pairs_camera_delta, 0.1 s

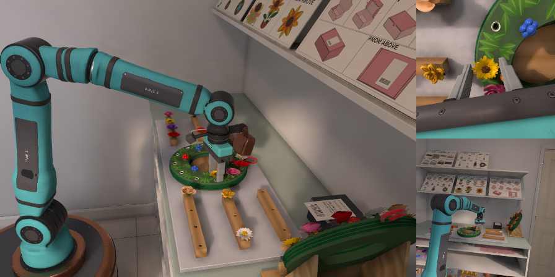R 25 111 1076, -4 88 46, -42 -44 80, 44. Base. Camera 1499, 4 -89 -46

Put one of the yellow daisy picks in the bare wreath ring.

position x=+1 y=+6 z=+3 rotation rx=-0.1 ry=+0.1 rz=-0.1 grip=-7
